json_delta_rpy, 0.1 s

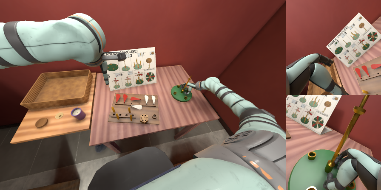R 461 -522 26, 0 40 -92, 100 -1 -1, 16, tips 14 19 90, 14 59 91, 6 37 62. L 467 -2 335, 0 0 -100, -100 0 0, 81, tips 13 10 103, 18 -89 104, 3 -90 105. Camera 129 -31 605, 55 -24 -80, -35 -94 4

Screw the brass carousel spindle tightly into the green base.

{"right": {"position": {"x": -0.3, "y": 2.0, "z": 0.6}, "rotation": {"roll": 0.3, "pitch": -0.2, "yaw": 8.6}, "grip": 0.15, "thumb": {"thumb_x": -1.0, "thumb_y": -5.7, "thumb_z": 2.0}, "index": {"index_x": -1.0, "index_y": 6.4, "index_z": 2.8}, "middle": {"middle_x": 0.0, "middle_y": 0.0, "middle_z": 3.0}}, "left": {"position": {"x": 0.3, "y": -0.1, "z": -0.1}}}
